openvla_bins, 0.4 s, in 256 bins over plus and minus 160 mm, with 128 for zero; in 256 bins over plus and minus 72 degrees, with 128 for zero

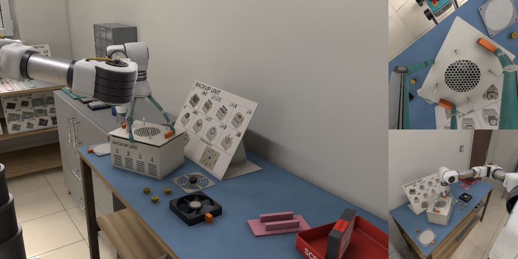R -190 14 1413, 1 93 37, 50 -33 80, 175, tips 0 -60 201, 98 56 192, -97 58 193. Base. Camera 1463, 1 -94 -35

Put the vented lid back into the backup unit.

128 133 130 128 128 128 238 128 128 128 128 128 128 128 128 128 128 128 128
